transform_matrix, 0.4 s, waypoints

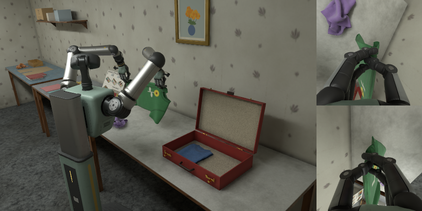R 601 -181 378, 34 0 -94, -94 1 -34, 0, tips 0 0 140, 23 -8 139, 0 15 148, -23 3 144. L 608 178 381, 34 -1 -94, 94 -2 34, 0, tips 0 -3 139, 23 10 139, 0 -15 149, -23 3 142. Base. Camera -916 -1253 949, 75 56 -36, 58 -81 -6
right matrix: -0.006 -0.940 0.341 0.601 -1.000 0.007 -0.001 -0.181 -0.002 -0.341 -0.940 0.378; gripper: 0.000; thumb: 0.000 0.000 0.140; index: 0.023 -0.008 0.139; middle: 0.000 0.015 0.148; ring: -0.023 0.003 0.144
left matrix: 0.020 0.938 0.345 0.608 1.000 -0.019 -0.007 0.178 0.000 0.345 -0.939 0.381; gripper: 0.000; thumb: 0.000 -0.003 0.139; index: 0.023 0.010 0.139; middle: 0.000 -0.015 0.149; ring: -0.023 0.003 0.142
base: 0.000 0.000 0.000

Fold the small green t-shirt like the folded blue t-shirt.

right matrix: -0.006 -0.940 0.340 0.601 -1.000 0.006 -0.002 -0.182 0.000 -0.340 -0.940 0.378; thumb: 0.000 0.019 0.126; index: 0.023 -0.007 0.139; middle: 0.000 -0.010 0.137; ring: -0.023 -0.009 0.138
left matrix: 0.014 0.939 0.344 0.607 1.000 -0.013 -0.006 0.177 -0.001 0.345 -0.939 0.380; thumb: 0.000 -0.020 0.127; index: 0.023 0.010 0.138; middle: 0.000 0.013 0.137; ring: -0.023 0.011 0.138
base: -0.024 0.016 -0.138
